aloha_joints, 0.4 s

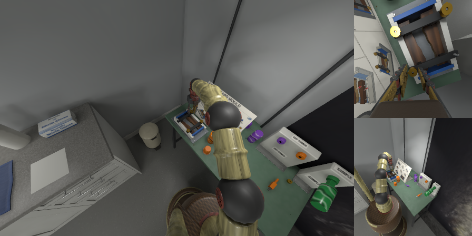R joints -47 44 20 57 0 58 167, 550 551 88, 0 0 -100, -86 51 0, 33. Torso joints 249. Base. Camera 31 247 877, 41 37 -84, 67 -74 0
[-0.813, 0.775, 0.342, 1.001, 0.004, 1.019, 2.912, 0.25, 0.249, 0.000, 0.000, 0.000]

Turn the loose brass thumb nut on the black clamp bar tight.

[-0.814, 0.782, 0.338, 0.994, 0.002, 1.026, 2.477, 0.26, 0.249, 0.000, 0.000, 0.000]
